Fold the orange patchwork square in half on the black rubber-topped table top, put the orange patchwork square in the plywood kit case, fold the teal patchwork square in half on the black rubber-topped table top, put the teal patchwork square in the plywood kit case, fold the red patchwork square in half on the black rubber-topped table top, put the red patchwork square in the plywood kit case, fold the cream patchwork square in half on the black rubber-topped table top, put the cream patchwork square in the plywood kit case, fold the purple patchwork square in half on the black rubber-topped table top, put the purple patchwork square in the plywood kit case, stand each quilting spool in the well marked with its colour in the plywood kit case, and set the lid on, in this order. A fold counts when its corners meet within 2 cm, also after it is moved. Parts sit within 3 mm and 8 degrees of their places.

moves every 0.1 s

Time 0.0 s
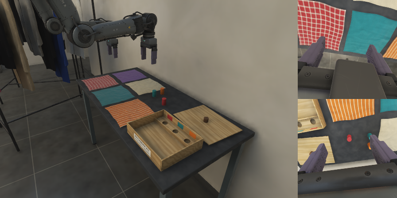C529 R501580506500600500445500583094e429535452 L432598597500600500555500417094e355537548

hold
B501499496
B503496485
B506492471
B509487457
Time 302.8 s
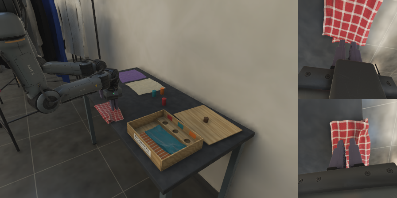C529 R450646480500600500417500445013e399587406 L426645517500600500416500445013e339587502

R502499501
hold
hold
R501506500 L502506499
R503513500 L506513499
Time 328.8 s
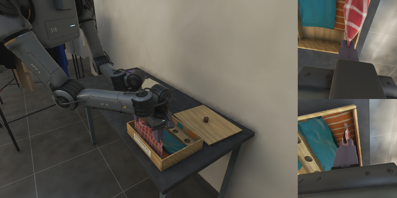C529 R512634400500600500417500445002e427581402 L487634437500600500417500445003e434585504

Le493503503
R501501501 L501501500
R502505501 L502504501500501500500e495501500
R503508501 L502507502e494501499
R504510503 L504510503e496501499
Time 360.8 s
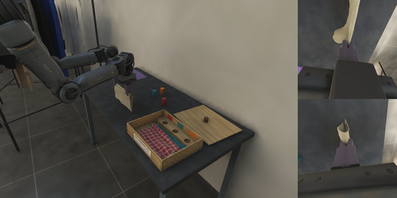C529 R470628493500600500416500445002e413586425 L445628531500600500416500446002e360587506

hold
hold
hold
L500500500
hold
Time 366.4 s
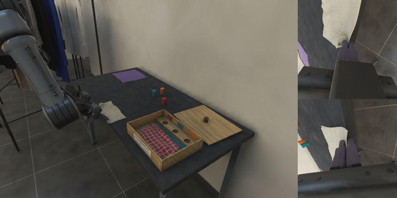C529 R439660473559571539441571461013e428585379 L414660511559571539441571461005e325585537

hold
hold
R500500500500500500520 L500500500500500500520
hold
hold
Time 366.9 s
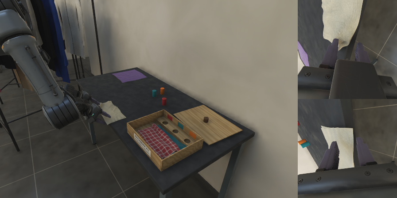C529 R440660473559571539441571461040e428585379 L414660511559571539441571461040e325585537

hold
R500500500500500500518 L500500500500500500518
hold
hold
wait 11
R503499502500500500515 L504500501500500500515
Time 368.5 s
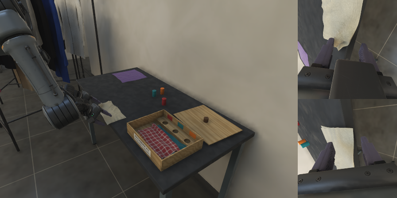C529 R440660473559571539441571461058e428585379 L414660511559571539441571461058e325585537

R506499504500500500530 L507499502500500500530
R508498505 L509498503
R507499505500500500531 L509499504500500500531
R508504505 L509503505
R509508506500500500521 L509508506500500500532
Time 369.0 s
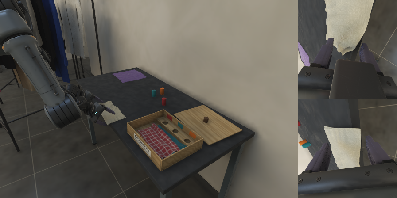C529 R443660475559571539441571461083e429584380 L419660512559571539441571461067e326585537

R510510506 L510510506
R509510506 L509510506
R506513504 L506513504e505500499
R503515503 L503515502
R500512501 L501511501
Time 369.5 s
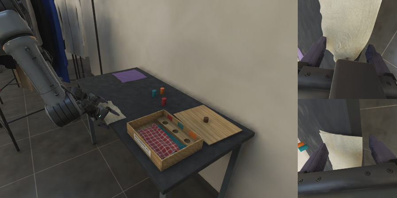C529 R447666478559571539441571461090e428586383 L423666515559571540441571461090e329586535

R500506499 L500507499
R500504500 L500505500
R500504500 L500504500
hold
R499502498 L498501499
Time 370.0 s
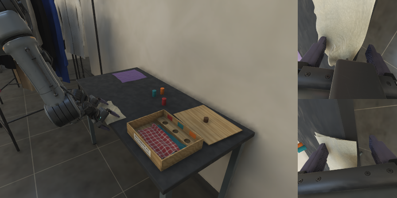C529 R447669478560570539441571462090e427586384 L423669515559570540441571461090e329586534

R499502497 L498501499
R499501496 L497501499
R499501495 L497501498
R498502495 L497501498
R498502495 L497501498
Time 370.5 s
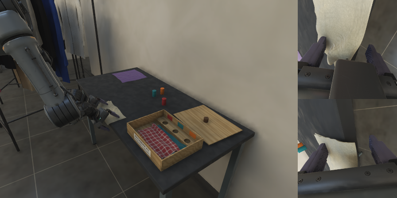C529 R447669477560570539441571462091e427586383 L422669515559570540441571461090e329586534

R499501495 L497501498
R499498496 L498498498
R499494498 L498494498
R500492499 L500491500
R500491500500500500495 L500491501500500500495
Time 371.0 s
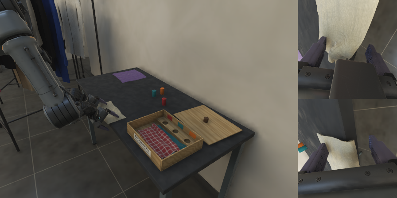C529 R447667475559571539441571461090e428585381 L421667514559571539441571461090e328586535

R498490500 L499490498
R495489499500500500490 L497489495500500500490
R494489498 L496489494
R495489498 L496490496
R497493499 L498494498
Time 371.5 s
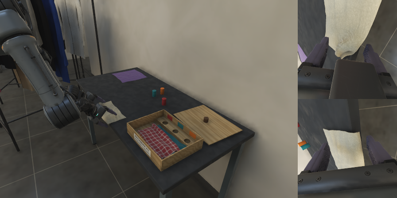C529 R445661475559571539441571461080e429584380 L420661512559571539441571461080e327585536

L500498499
hold
L500500500
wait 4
L501500501
hold
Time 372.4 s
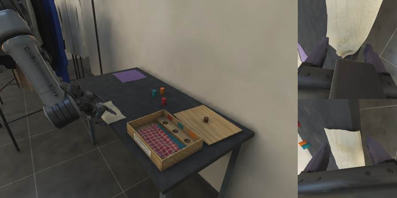C529 R444661475559571539441571461080e429584380 L420661512559571539441571461080e327585536

hold
hold
R502503501500500500505 L501503502500500500505
R503507502500500500510 L501507504500500500510
R504508503 L502508505
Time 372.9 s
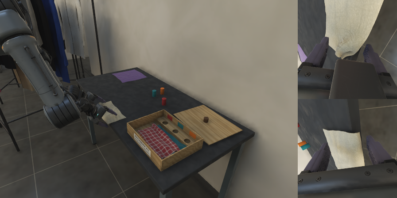C529 R445663475559571539441571461081e428585380 L420663513559571540441571461086e327585536

R504509503 L502508505
R503510502 L501510503
R500511500 L500512501
R499508499 L500508500
hold
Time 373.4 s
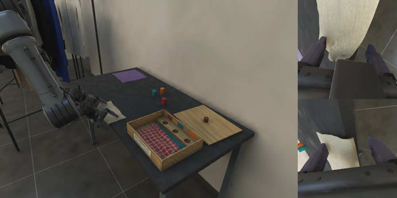C529 R446667476559571539441571461090e427586382 L421667514559571539441571461090e328586535

hold
hold
R500502500 L500502499
R499504500 L499504499
R499505499 L499505499
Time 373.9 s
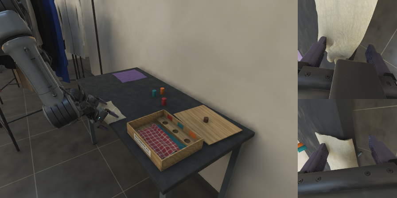C529 R446668476559571539441571461090e426586382 L421668514559571539441571461090e328586534

R499505499 L499505500
L501503500
L502501501
L503501502
R500501500 L504501503
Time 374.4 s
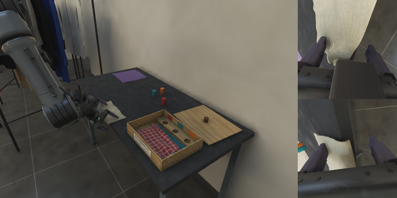C529 R446669476560570539441571461091e426586382 L422669515559570540441571461090e328586534

R501501500 L505501503
L505501503
L505501503
R502501500 L505501503
L504501503
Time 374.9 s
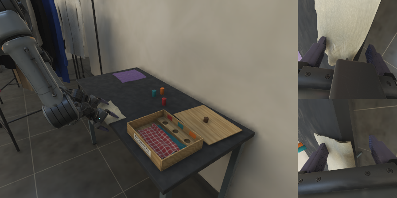C529 R446669476560570539441571461090e426586382 L424669516559570540441571461090e329586534

L503500502
R502498500 L502498501
R501495499 L501494501
R501492500 L501492501
R500491500500500501497 L500492499499500500497e500497507
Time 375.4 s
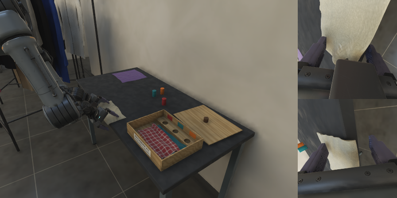C529 R447667476559571539441571461090e427586381 L425667516559571539441571461090e329586535

R498490500 L496490495
R496488500500500500494 L494488491
R495487500 L492488488
R496488499e505497499 L493488489
R498493500 L496493493501500500497
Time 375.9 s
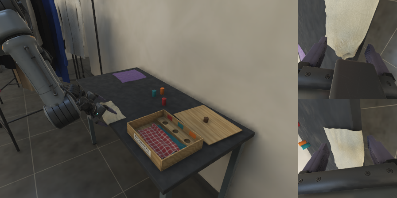C529 R445660475559571539441571461084e429584380 L421660511559571539441570460084e328585537

hold
hold
hold
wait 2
R499502499502500498492 L499500497501500497494
R498503499503500495480 L498500495503500495484
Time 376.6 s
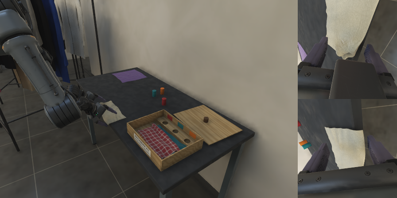C529 R445660476560570540442572462084e429585380 L421660511560569540442572461084e329586536

R497503498504500494500 L495500494504500495500
R498502499504500494462 L494500496504500495464
R498500499502500496500 L495499497503500496500
R497498498501500498460 L495499498502500497476
R496498497501500499471 L497500498
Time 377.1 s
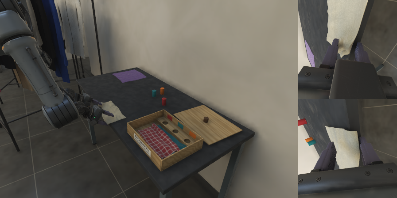C529 R443661475565562543448578466046e426586382 L419660509566562544449579466032e329587532

R495499496501500499471 L499501498500500500485
R496499497 L500501500
R498498499500500500482 L501501501500500500483
R498500499 L500501501
R499500499 L498501499
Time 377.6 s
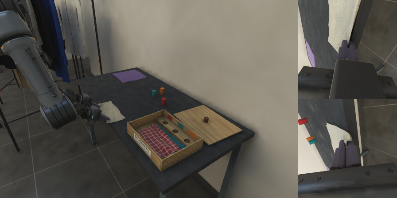C529 R441660473566561544449579466005e425586381 L419660508566561544449579466003e329587531

hold
R498501499
hold
hold
R498497498498500502500 L497499498498500503500
R498493498497500504500 L496496498497500505500
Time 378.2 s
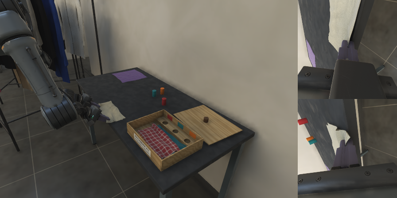C529 R441660473565562543448578465002e425586381 L418659508566562544449579466002e329587532

R499491499497500506500 L497494499496500507500
R500492500496500507500 L500492500495500507500
R500492500495500507500 L501491500495500507500
R500491500495500508500 L500491500495500508500
R501491501494500510500 L501491500493500510500
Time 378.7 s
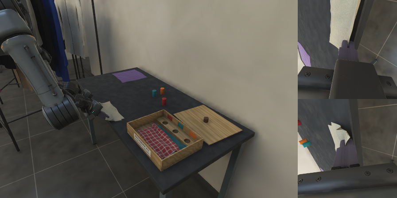C529 R440656473558572538440569460002e429584377 L418656508558572538440569460002e327585537

R503490502493500511500 L502490501492500511500
R503489503492500511500 L503489502493500511500
R502490502493500511500 L502490502493500510500
R501494500496500507500 L501493501495500506500
hold
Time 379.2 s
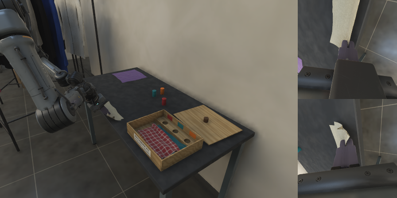C529 R442650474542587528428550453002e427583372 L419650509542586528428550452002e321585537

hold
hold
R500500500
hold
R502496502498500502500 L502497501499500503500
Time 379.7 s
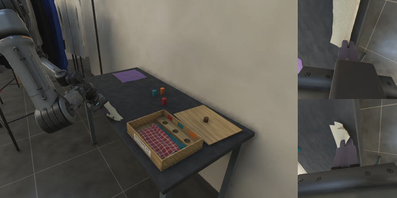C529 R442650474542587528428550453002e427583372 L419650509542586527428550452002e321585537

R506490506496500506500 L507491503496500507500
R509486507494500509500 L511486506494500509500
R510486506494500510500 L510485507494500509500
R511486506494500509500 L510485508494500509500
R514485507493500509500 L512485510494500509500
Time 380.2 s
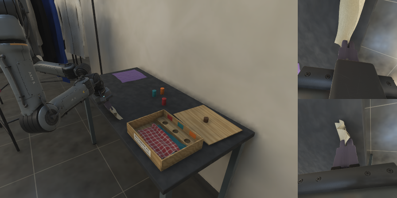C529 R446643477528594519421533448002e408591379 L424643511528594518421534448002e320591519

R516484508493500509500 L513486510494500510500
R514486508494500509500 L513486509494499510500
R513486509494501509500 L513485509495499509500
R514486509494501508500 L514486509495500508500
R515486510495500507500 L515486510495500508500
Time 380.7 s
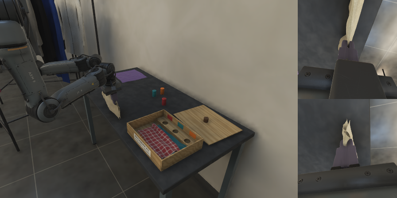C529 R454635482511599507417513446002e401594401 L431635517511599507417513445002e335593505

R515486509495500507500 L515486509495500508500
R513488508496500506500 L513488508497500506500
R510491508497500504500 L511491507498500504500
R509494506498500502500 L509494506498500503500
R509494506499500502500 L509495506
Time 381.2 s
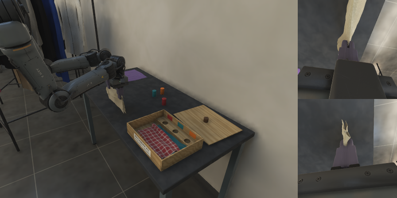C529 R460630486501600501417502445002e406591415 L437630521501600501417501445002e349590504

R507495505 L507496505499500501500
R503498503 L503498502
hold
hold
hold
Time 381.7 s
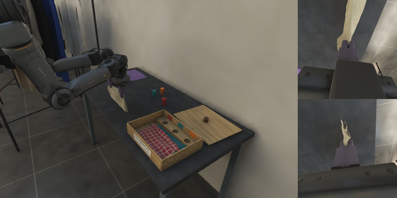C529 R462629487500600500417500445002e407590417 L439628522500600500417500445002e352590504

L500500501
hold
hold
hold
hold
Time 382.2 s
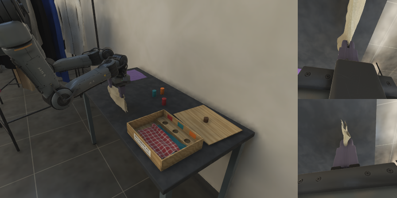C529 R462629487500600501417501445002e407590417 L439628522500600500417500445002e352590504

hold
hold
hold
hold
hold
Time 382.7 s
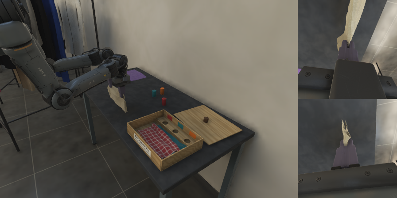C529 R462629487500600501417501445002e407590417 L439628522500600500417500445002e352590504

hold
hold
hold
hold
hold
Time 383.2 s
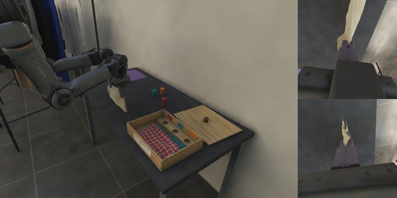C529 R462629487500600501417501445002e407590417 L439628522500600500417500445002e352590504

hold
hold
R500499500
R500495500e500495502 L500496500e500496500
R500488500e500487502 L500488500e500488500
R501481500e500481501 L500480500e500481500
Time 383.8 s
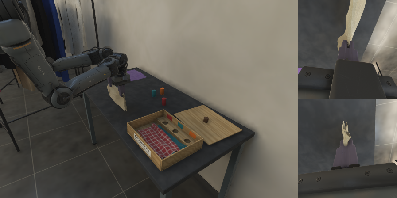C529 R462626487500600500417500445002e407588417 L439626522500600500417500445002e352587504

R501476500e501479501 L500475500e501479500
R500474500e501479502 L500475500e501479500
R500477500e500479501 L500478500e501479500
R500480500e500479500 L500480500e500479500
R500485499e500480499 L500484500e499480500
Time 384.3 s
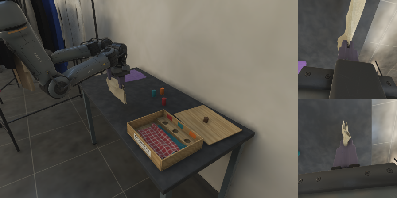C529 R462613487500600501417501445002e407576418 L439613522500600500417500445002e352576504

R500493499e500486499 L500492500e499486499
Re501494500
hold
hold
hold
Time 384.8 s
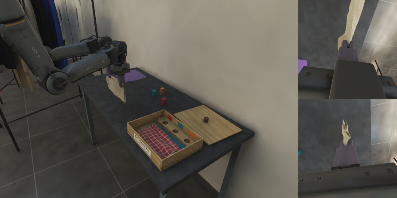C529 R462611487500600500417500445002e407573417 L439611522500600500417500445002e352572504

hold
hold
Le499500507
hold
Le500499510
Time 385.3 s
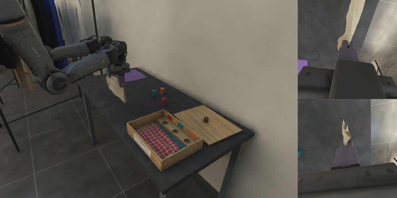C529 R462611487500600501417501445002e407573417 L439611522500600500417500445002e352572506

Le501498512
Le502498511
Le503498510
R502500500499498501500 L500500498500499500500
R507500499499495501500 L501500495500495500500
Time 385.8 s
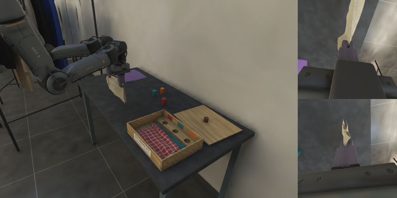C529 R463611487500600500417500444002e407573418 L439611522500600500417500444002e353571511

R512500498500492500500 L502500491500492500500
R515500497500489499500 L503501487500490500500
R516500497500488500500 L503501485500488501500
R517501497500487500500 L503501484500486501500e506497502
R519501498500485500500 L504501483500485500500e506497501
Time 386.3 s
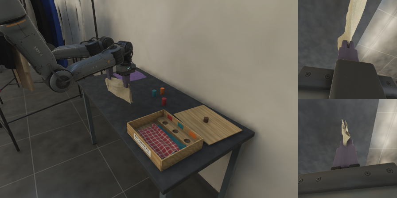C529 R470611486500600500430500428002e410571420 L441611515500600500430500428002e355571511

R519501498500485500500 L504501481500485500500
R519500499500485500500 L505501480500485500500
R519501499500484500500 L506501480500484500500
R518501499500484500500 L507501479500485500500
R516501499500485500500 L507501480500485500500
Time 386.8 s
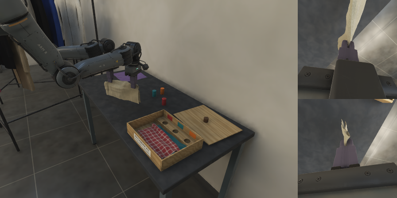C529 R481612485499600499455499411002e417568424 L444612504500600500454500411002e359569508

R515500499500486500500 L506501481500486500500
R513501500500487500500 L506500482499487500500
R512501500500489500500 L506501484499488500500
R510500500501491499500 L506501486500490500500
R507500500501493500500 L504500490501493500500
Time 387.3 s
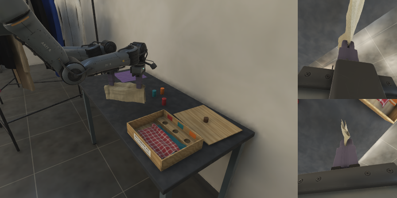C529 R488612485500600500476500403002e422565426 L447613495500600500477500403002e364567504

R503500500500496500500 L502500495500497500500
hold
R499500500
hold
R500500500 B501501498
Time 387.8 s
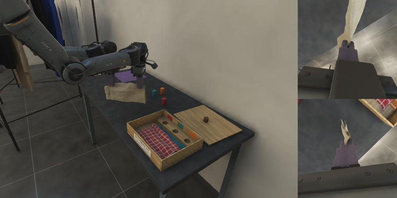C529 R489613485500600500480500402002e423565426 L448613493500600500479500402002e364567504

B503501492
B507502481
B512504469
L501499500 B516506458
B519507449
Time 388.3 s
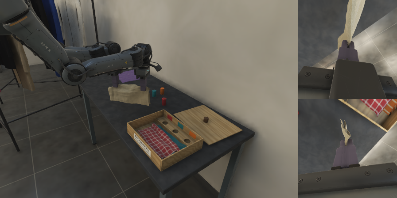C529 R495613477500600500471500404002e424565424 L455613489500600500471500404002e373567506

B523507442
B525508435
B527508429
B528509425
B529509424
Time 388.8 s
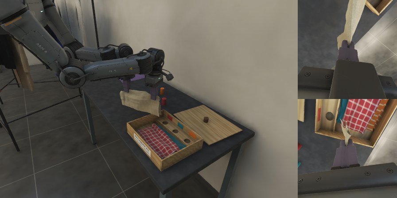C529 R509613449500600500448500415002e427565416 L474613471500600500447500415002e399567509

B529509424
B529509425
B528508428
B526508433
B523507440
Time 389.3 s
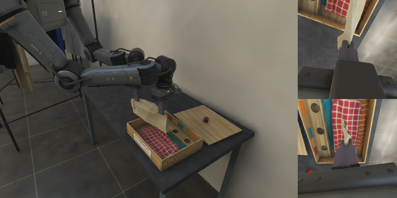C529 R517612416500600500426500433002e429565408 L489613447500600500426500433002e427567505

B519506448
B516505457
B513505466
B509503477
B504502489
